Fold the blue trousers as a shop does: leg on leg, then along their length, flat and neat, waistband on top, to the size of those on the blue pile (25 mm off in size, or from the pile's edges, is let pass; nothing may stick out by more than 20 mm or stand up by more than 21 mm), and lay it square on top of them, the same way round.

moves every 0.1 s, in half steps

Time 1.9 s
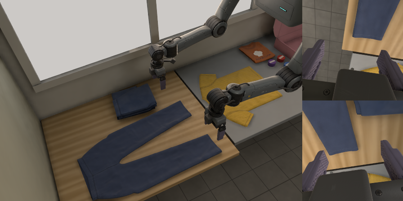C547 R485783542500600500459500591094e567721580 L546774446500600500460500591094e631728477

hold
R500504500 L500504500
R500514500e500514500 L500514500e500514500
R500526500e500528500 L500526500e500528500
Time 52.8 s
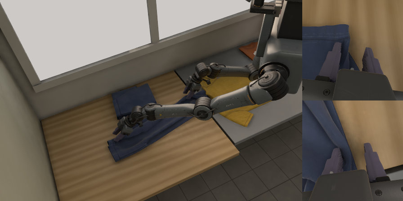C547 R525835564456590493471494595040e634813584 L415834490431571485479500598040e540775482

R492498520504508502500 L501498519498504501500
R493496522503508501500 L500494522
R490494521501508502500 L500490522499502503500
R489494520502508503500 L502490518501504502500
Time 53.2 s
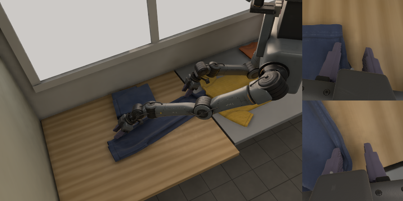C547 R523834568455589497477491597040e633813589 L416832494430570486481500598040e540775483

R493490517502508503500 L507490514
R494484519501508504500 L506482515
R491476518500508507500 L506474515
R491470518502510506500 L506468513
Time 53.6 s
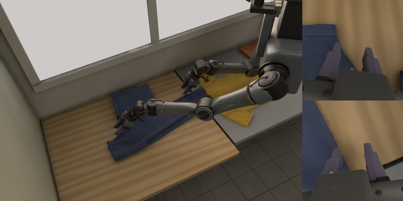C547 R521831572451587501484490598040e631813593 L417829498430570487482500598040e542778483

R493464517501510504500 L508462512
R491458516499508506500 L510456510
R491454516499508506500 L510452508
R494452516501508504500 L510450508
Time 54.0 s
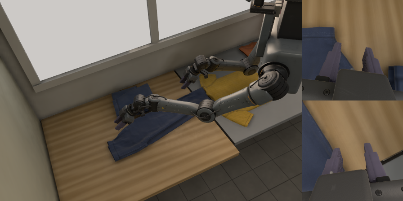C547 R520822576448585505491489599040e628811596 L419819500430570487482500598040e544781482

R496462512501506504500 L507462507
R496482505 L503484505
R500498500
hold
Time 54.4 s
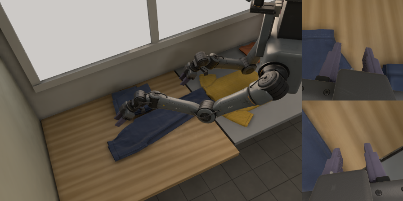C547 R519817578446584506494489599040e626811598 L420814501430570487482500598040e544781482

hold
R498502489500500500496 L511500498499500498496
R499502477500498500489 L520502494499498496489
R499502467497496499500 L528506491503498493500
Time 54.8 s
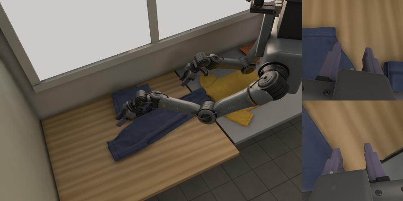C547 R519817575446584506493489599035e626810598 L422814500431571487482501598040e546783481

R498502462497494499485 L532506490502498492480
R497504456497494499500 L538508488500496490500
R494506453496494501491 L543508488502496489489
R495508447496494501500 L546510485504496488500
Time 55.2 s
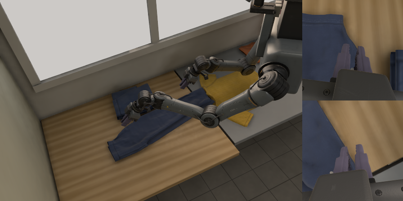C547 R518818566446584501489491599011e624810595 L431816498436576486480500598011e549788478

R497510443496494501489 L547512484504496488489
R497510443494494499500 L549514486502496489500
R496510442496494498500 L551516486501494487500
R495512440497492499500 L553518485503494486500
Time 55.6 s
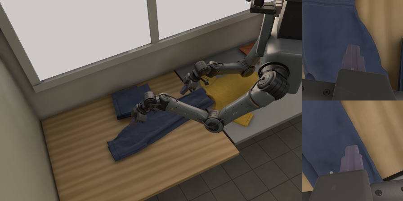C547 R517820553447585496484495599000e622810591 L442819495444582486476501597000e554793474

R494514441497490499500 L550518485505496487500
R496516442496490498500 L550522485504496488500
R497518443496490498500 L549524486503496486500
R497520446497490499500 L546524485504496488500
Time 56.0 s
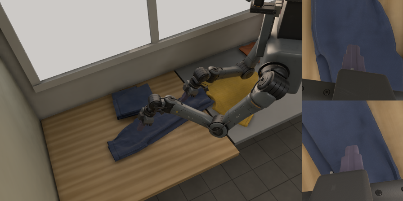C547 R516824540449585490477497597000e620809585 L453823492453587487473500596000e559797470

R496520452497492499500 L543522488502496489500
R497518456497492499500 L539522490502496489500
R497518461497492499500e501498473 L535520491503496491500
R499516467499494498500e500498476 L529518490503496493500
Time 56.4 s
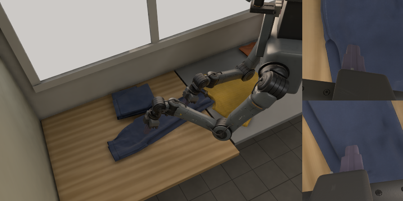C547 R515828530450585486471499596000e619809580 L462828489460591487470500595000e564800467

R501514473499496498500 L523514491501498494500
R499506484 L512510496
L503502501
R499500503
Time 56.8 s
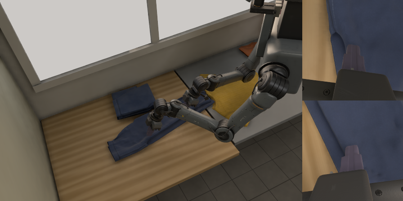C547 R515830526451585484469500595000e619808578 L465830488462592488469500595000e566802465

hold
L500500500
hold
R501502497 L500502500
R501508494 L499508503
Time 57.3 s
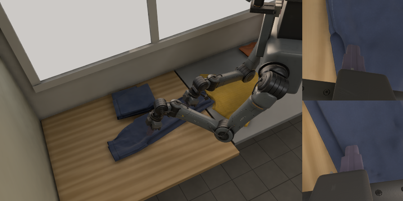C547 R516830526451586484469500595000e619808578 L465830488462592488469500595000e566802465

R503512493 L499514503
R504516492 L499518503502498499500
R504516492 L501518502
R503516493 L501518502
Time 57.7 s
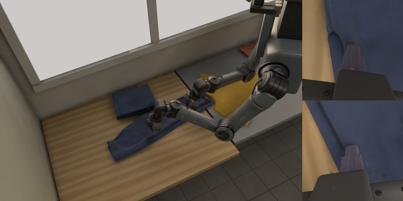C547 R516833525451585484469500595000e619809578 L465834489463592488468500595000e567802467

R502518496498498501500 L500518500
R500516500 L500516500
R500514500 L500514500
R500510500 L500510500
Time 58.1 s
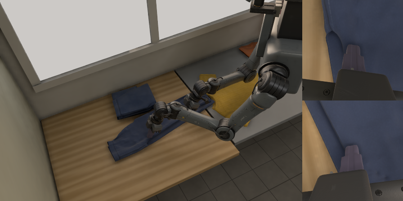C547 R516837524450585483469500595000e621809578 L465837489463592488468500595000e568803468

R500506500 L500506500
R500502500
hold
hold
L500502500
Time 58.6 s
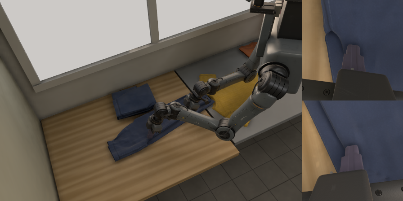C547 R516838524450585483469500595000e621809578 L465838489463592488468500595000e568803469

R500502500503502501500 L502502499500502500500
R501502497
R502500496500500500500 L501500497
R502500496 L501500494
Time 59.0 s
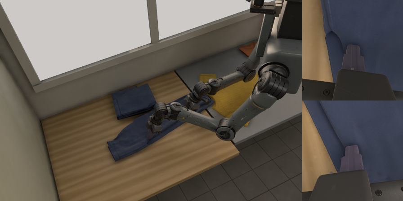C547 R517838524450585484469499595000e620809579 L465838488463592488469500595000e568803469

R502502496 L503502493
R503502493 L503502493
R504500492 L503500493
R504500492 L504500492
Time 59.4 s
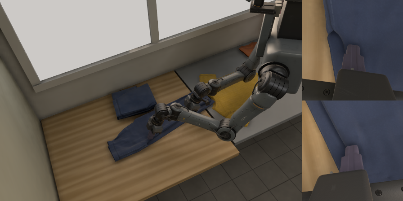C547 R517838523450585484469499595000e620809579 L466838487463592488469500595000e569804468

R503500491 L504500492
R505500489 L504500492
R505500489 L503500491
R505500489 L505500489
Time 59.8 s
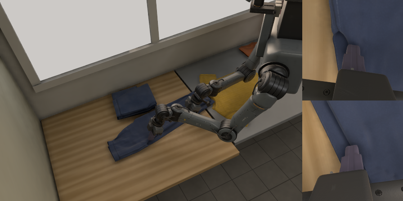C547 R518838521450585484469499595000e620809579 L467838485463592488469500595000e570804467

R505500489 L505500489
R505500489 L503500491
R503500491 L503500493
L502500496
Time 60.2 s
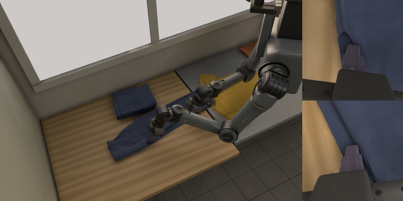C547 R519838519450585484469499595000e619809578 L467838483463592488469500595000e571805466

hold
R500500500
hold
R500498500 L500498500
R500490500 L500490500
R498480501499500498500 L498480501
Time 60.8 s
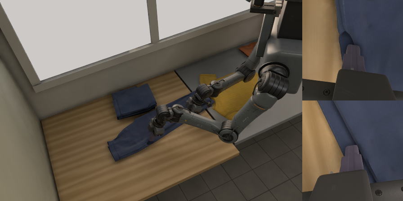C547 R519836519450585484469500595000e619809578 L468837483463592488469500595000e571805466

R498480504 L497480502
R496486505 L496486505
R496494515 L496494515
R491500523 L491500523
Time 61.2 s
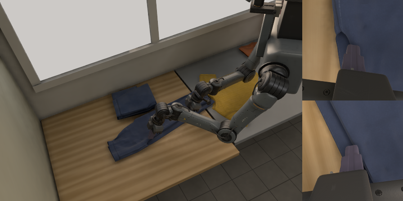C547 R518834521451585484469500595000e619809578 L466834485463592488469500595000e569804465

R491502526 L490502524
R490502521 L491500518
R494506512 L494506509
R499512503 L498512504
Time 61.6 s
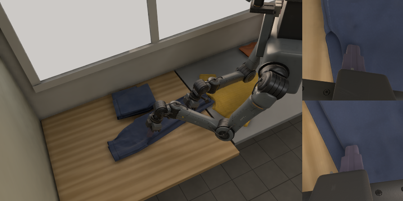C547 R516835524451585484469500595000e620809578 L465835489463592488469500595000e567803468

R500518500 L501518502
R501520502 L501520502
R501512502 L500514500
R500504500
